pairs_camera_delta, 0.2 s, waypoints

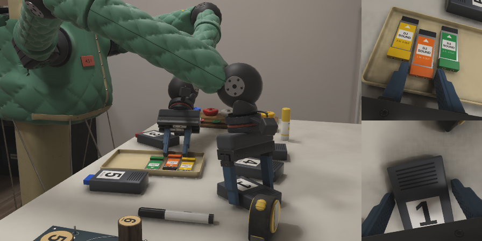R 138 139 788, 12 99 7, -81 14 -57, 84. L -14 80 1038, -11 81 -58, -99 -3 14, 39. Camera 336, 0 -97 -23

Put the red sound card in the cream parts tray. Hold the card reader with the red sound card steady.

R: position x=+0 y=-19 z=-5 rotation rx=-0.2 ry=+0.2 rz=+0.0 | L: position x=+0 y=-19 z=-5 rotation rx=-0.2 ry=-0.8 rz=-0.3
